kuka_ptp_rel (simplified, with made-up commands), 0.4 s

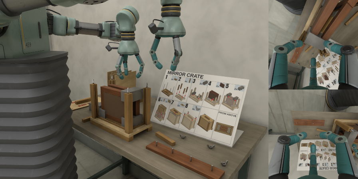R joints 101 17 -93 68 -119 115 84, 596 -93 1161, 0 0 -100, -34 94 0, 41, tips 0 -28 146, 25 14 146, -25 14 147. L joints 82 31 -76 112 -140 130 142, 449 127 1086, 0 4 -100, -32 95 3, 65, tips 0 40 146, 35 -20 147, -35 -20 146. Torso joints 486. Base. Camera 508 -770 1261, -4 96 -26, 100 4 -1

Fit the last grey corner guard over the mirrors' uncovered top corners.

L: PTP_REL {A1 -0.11, A2 0.67, A3 1.34, A4 0.15, A5 1.06, A6 -0.36, A7 -0.37}
L: GRIP(65.1)
